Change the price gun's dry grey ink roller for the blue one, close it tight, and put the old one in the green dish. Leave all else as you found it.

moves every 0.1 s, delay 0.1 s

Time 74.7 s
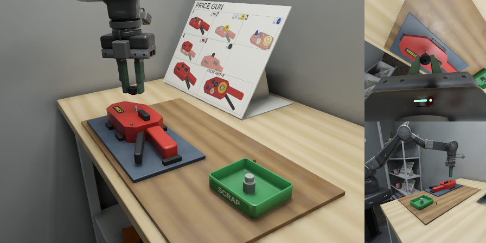C524 R468558427500600500596500471026e446472341

R501519499
R500515499
R500512499
R500509499
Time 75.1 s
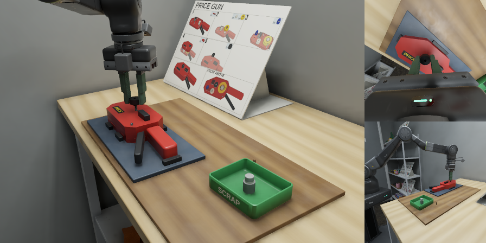C524 R468565427500600500596500472026e446474343

hold
R500500498
hold
hold
R500500499500517501500
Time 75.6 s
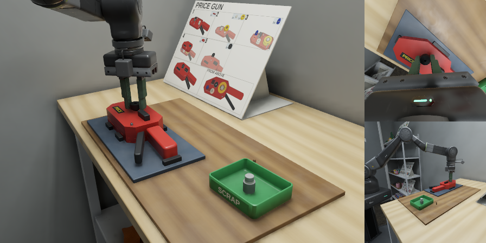C524 R468568427500600500596500472026e446475343

R500500499500535501500
R500500499500547500500
R500500499500553500500
R500500499500556501500
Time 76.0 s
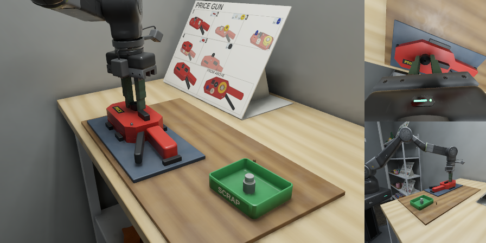C524 R468568427500600500576500435026e446475343

R500500499500557501500
R500500499501557500500
R500500499501557500500
R500500499500557501500
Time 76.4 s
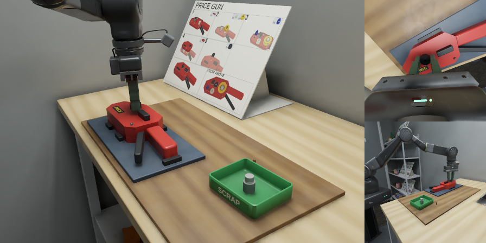C524 R468568427500600500513500401026e446475343

R500500499500557501500
R500500499501557500500
R500500499500556500500
R500500499500556501500
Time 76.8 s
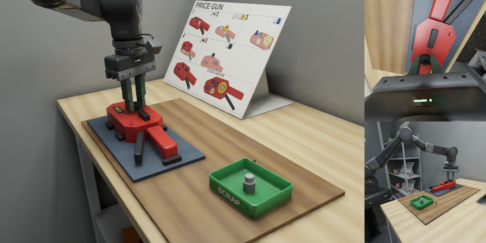C524 R468568427500600500428500431026e446475343

R500500499501557501500
R500500499500557500500
R500500499500557500500
R500500499500556501500
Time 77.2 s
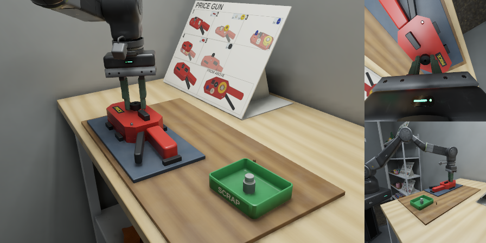C524 R468568427500600501400500497026e446475343

R500500499501556501500
R500500499501556500500
R500500499500557500500
R500500499500557501500
